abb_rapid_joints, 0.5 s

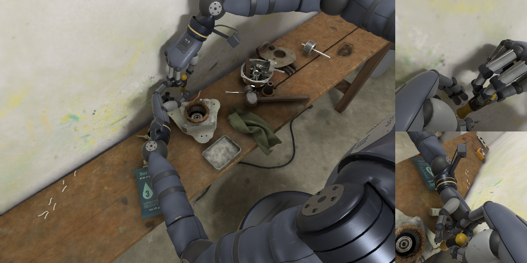R joints 83 11 -86 68 100 -56 -42, 595 86 192, 14 1 -99, -1 100 1, 15, tips 15 31 124, 24 61 126, 6 60 125, -10 43 56, -22 42 51. L joints 20 28 -27 81 130 -31 -16, 601 94 147, 7 -100 -6, -99 -6 -15, 29, tips 15 -25 125, 24 -68 125, 6 -69 126, -10 -40 66, -21 -39 59. Torso joints 626. Base. Camera 137 405 783, 41 -33 -85, -66 -75 -3
T_ROB_R: MoveAbsJ [83.2,11.0,-85.8,67.8,99.9,-55.5,-42.2], vmax, fine, tool0;
T_ROB_R: g_MoveTo 14.5;
T_ROB_R: Set_thumb [15.0,31.0,124.1];
T_ROB_R: Set_index [23.8,60.9,125.5];
T_ROB_R: Set_middle [6.3,60.1,124.9];
T_ROB_R: Set_ring [-9.9,43.5,55.6];
T_ROB_R: Set_little [-22.0,41.9,51.0];
T_ROB_L: MoveAbsJ [20.4,28.0,-27.1,80.5,130.2,-30.9,-15.5], vmax, fine, tool0;
T_ROB_L: g_MoveTo 28.6;
T_ROB_L: Set_thumb [15.2,-25.0,124.7];
T_ROB_L: Set_index [23.7,-68.3,125.4];
T_ROB_L: Set_middle [6.1,-68.9,125.6];
T_ROB_L: Set_ring [-9.7,-40.3,65.7];
T_ROB_L: Set_little [-21.4,-38.9,59.2];
Set_torso [625.9];
Set_base [0.0,0.0,0.0];

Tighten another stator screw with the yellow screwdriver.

T_ROB_R: MoveAbsJ [84.0,15.5,-91.0,87.5,57.8,-51.1,31.9], vmax, fine, tool0;
T_ROB_R: g_MoveTo 0.4;
T_ROB_R: Set_thumb [17.0,43.0,121.1];
T_ROB_R: Set_index [22.8,55.0,123.5];
T_ROB_R: Set_middle [6.3,55.1,122.9];
T_ROB_R: Set_ring [-10.0,43.7,55.3];
T_ROB_R: Set_little [-21.7,41.9,51.1];
T_ROB_L: MoveAbsJ [20.5,28.1,-27.2,80.7,130.1,-30.8,-15.2], vmax, fine, tool0;
T_ROB_L: g_MoveTo 29.0;
T_ROB_L: Set_thumb [15.4,-25.1,124.7];
T_ROB_L: Set_index [23.7,-68.4,125.3];
T_ROB_L: Set_middle [6.1,-69.0,125.6];
T_ROB_L: Set_ring [-9.7,-40.1,65.2];
T_ROB_L: Set_little [-21.2,-39.0,59.3];
Set_torso [624.2];
Set_base [0.0,0.1,0.0];
